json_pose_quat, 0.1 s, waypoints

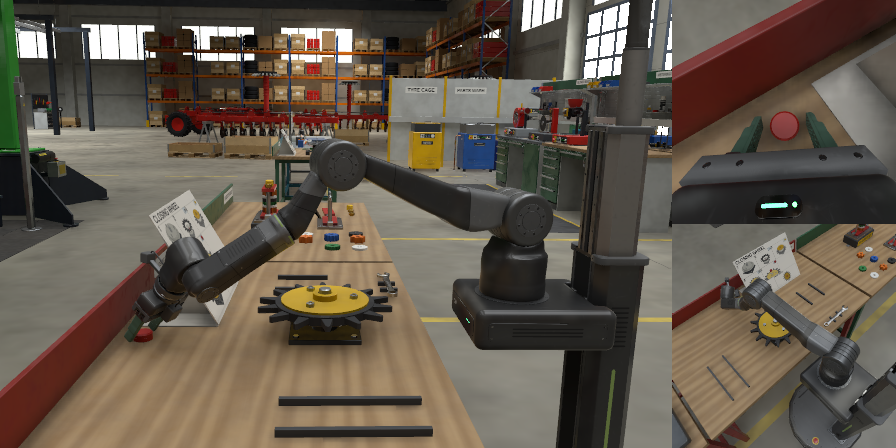R 894 54 22, 55 -27 -79, -44 -90 0, 62. Base. Camera 491 1293 510, -2 -98 -19, -100 2 1
{"arm": {"position": [0.894, 0.054, 0.022], "rotation": [0.073, 0.922, -0.215, 0.313], "gripper": 0.062}, "base": [0.000, 0.000, 0.000]}

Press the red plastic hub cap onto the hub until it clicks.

{"arm": {"position": [0.893, 0.054, 0.019], "rotation": [0.071, 0.922, -0.218, 0.311]}}
